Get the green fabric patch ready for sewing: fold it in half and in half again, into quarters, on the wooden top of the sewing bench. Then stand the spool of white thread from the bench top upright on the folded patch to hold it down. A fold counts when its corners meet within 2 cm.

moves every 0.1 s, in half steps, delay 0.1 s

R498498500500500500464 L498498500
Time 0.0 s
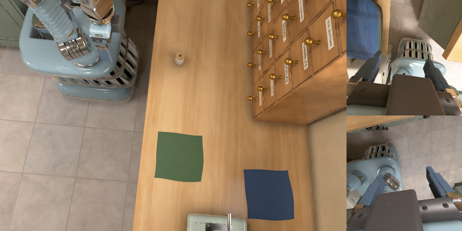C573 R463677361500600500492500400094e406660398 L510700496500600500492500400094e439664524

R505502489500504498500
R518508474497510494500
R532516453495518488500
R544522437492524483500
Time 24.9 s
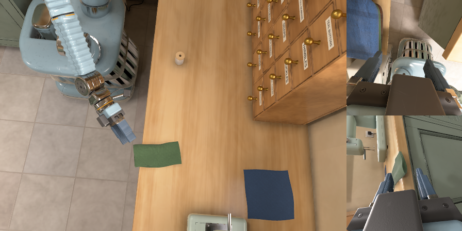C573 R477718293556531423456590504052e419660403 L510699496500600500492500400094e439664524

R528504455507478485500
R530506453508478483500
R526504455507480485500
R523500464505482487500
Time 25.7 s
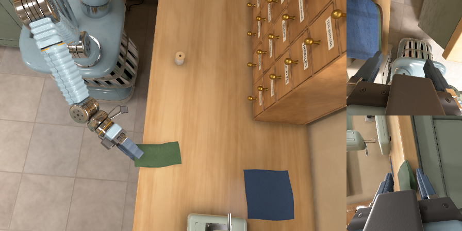C573 R486716280575526439469595503052e412662380 L510699496500600500492500400094e439664524

R494490501
R492496501500500500471
R490504501
R490506503
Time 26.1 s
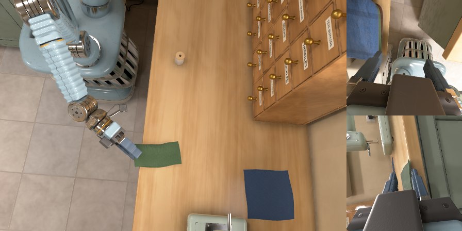C573 R484715280575526439469595503019e412662381 L510699496500600500492500400094e439664524

hold
hold
R498496500
R498496500500500500482
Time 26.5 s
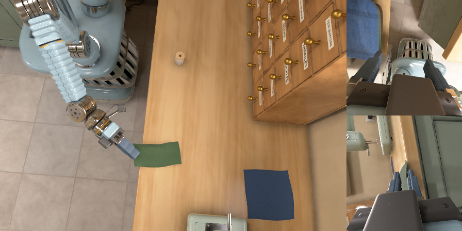C573 R484716280575526439469595503018e412662381 L510699496500600500492500400094e439664524

hold
hold
hold
hold
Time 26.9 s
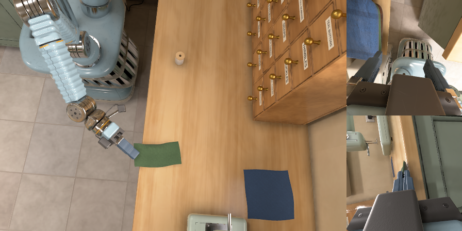C573 R484716280575526439469595503003e412662381 L510699496500600500492500400094e439664524

Re487502495
Re479502492
Re475504488
Re477502490
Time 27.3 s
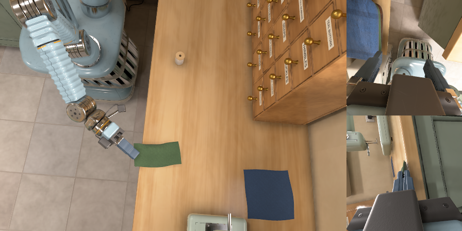C573 R484716280575526439469595503003e410662380 L510699496499600500492500400094e439664524

Re479504490
Re479504490
Re479504490
Re479504490
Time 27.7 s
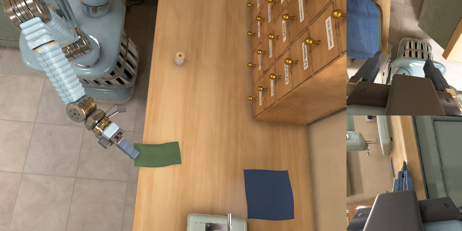C573 R484716280575526439469595503003e405663378 L510699496499600500492500400094e439664524

Re479506490
Re477506490
Re477506488
Re477506488
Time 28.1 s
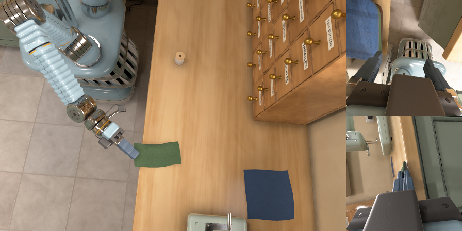C573 R484716280575526439469595503003e401664376 L510699496499600500492500400094e439664524

Re477508486
Re475510486
Re473512487
Re472512485
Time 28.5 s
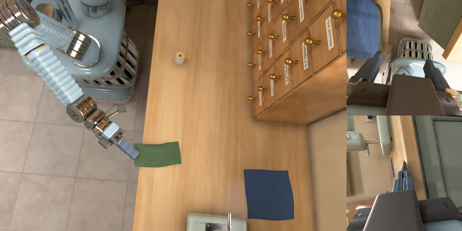C573 R484716280575526439469595503003e396666374 L510699496499600500492500400094e439664524

Re472512483
Re472514483
Re472514483
R498492502499500506500
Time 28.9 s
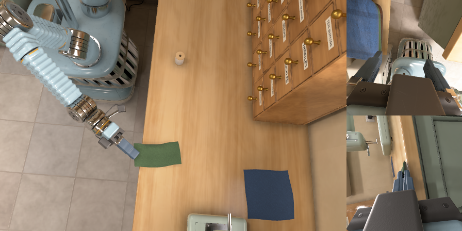C573 R484716280575526439469595503003e389669370 L510699496499600500492500400094e439664524

R500478502498500520500
R504468502497500532500
R510462501496500537500
R514464501496500539500
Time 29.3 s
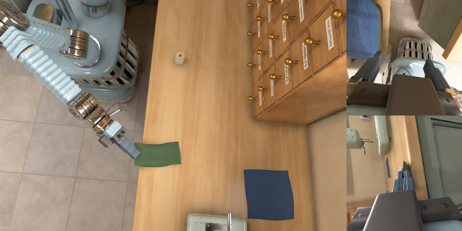C573 R484712280570536439455589502003e388669370 L510699496500600500492500400094e439664524

R518466502498500538500e532492499
R522468504498502538500e544490498
R528470503496500539500e554490497
R532472501496500539500
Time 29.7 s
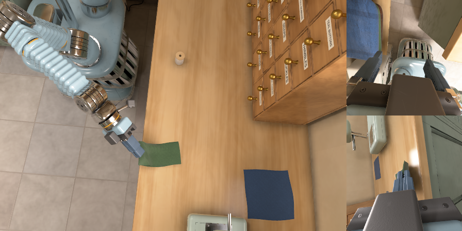C573 R489706280558552438434575500003e393668370 L510699496500600500492500400094e439664524

R532476503497500536500
R535480505497502536500
R539484504496500539500
R538488502496500539500
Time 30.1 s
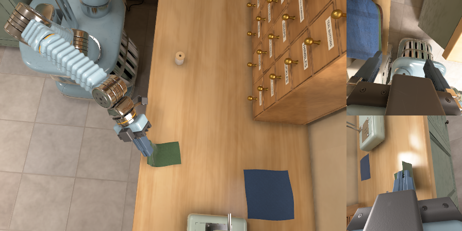C573 R495702281544564437417556499003e405667368 L510699496500600500492500400094e439664524

R538492502496500539500
R538496502496500539500
R538500502496500539500
R537504504498500538500
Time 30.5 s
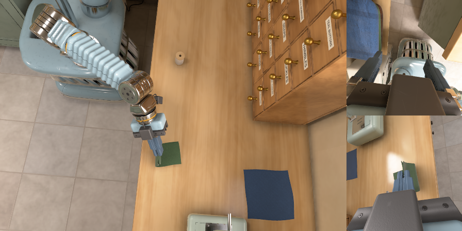C573 R503702281526572435405532498003e423667368 L510699496500600500492500400094e439664524

R532508503498502538500
R530514503496500539500
R526516503496500537500
R522520504496500539500
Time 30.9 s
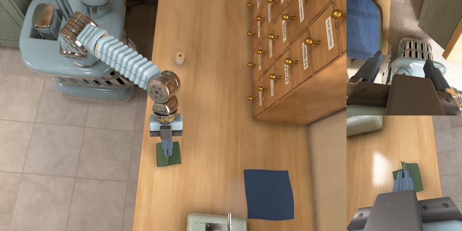C573 R511705282504575434400503497003e445674367 L510699496500600500492500400094e439664524

R516522502496500539500
R514526501496500539500
R508526501497500536500
R504522502497502530500
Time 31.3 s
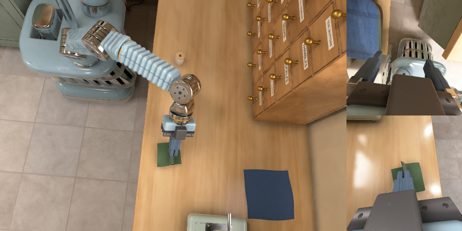C573 R514710282485572433403477497003e458683367 L510699496500600500492500400094e439664524

R500510502498500518500
hold
hold
hold
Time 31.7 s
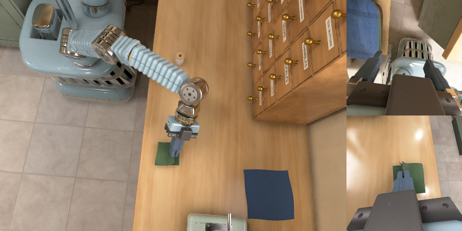C573 R514712282479570432405469498003e462686367 L510699496500600500492500400094e439664524

R500498502500500500513
R500496502
hold
hold
